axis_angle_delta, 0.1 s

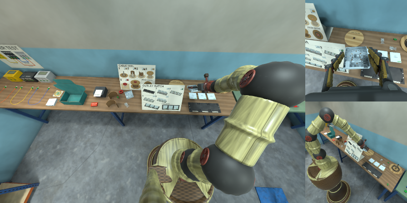R 617 -163 1163, 61 13 -78, 19 -98 -2, 85. Base. Camera 44 192 1877, 50 1 -87, 3 -100 0

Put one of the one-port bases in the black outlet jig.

position: -0.8 -6.0 -1.9; rotation: 0.37 -0.60 -0.71 3.6; gripper: 7.6
base: 0.0 0.0 0.0
